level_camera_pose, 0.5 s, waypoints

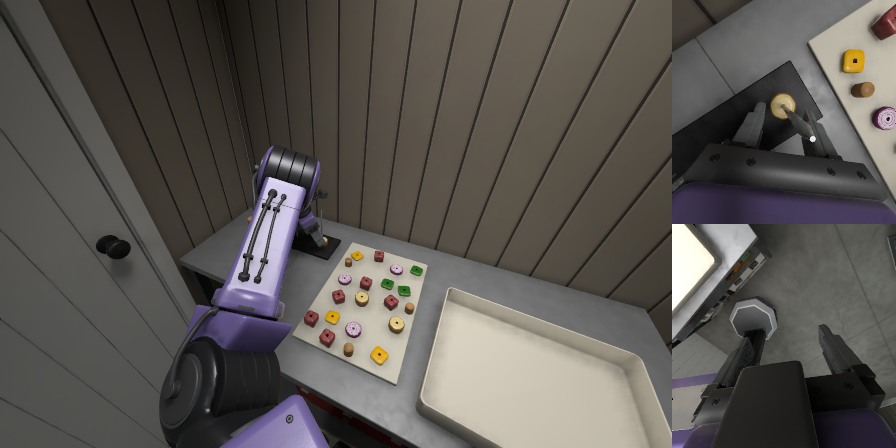R 497 264 -230, 0 100 0, 58 0 -82, 94. L -63 561 691, 35 93 14, 38 0 -93, 51. Base. Head 55 36. Camera 620, 0 59 81, 100 0 0
R624566192500600500558500418094 L484640423535593514538500407051 B500500500 E500500

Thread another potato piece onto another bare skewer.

L499635399537593502504500400051
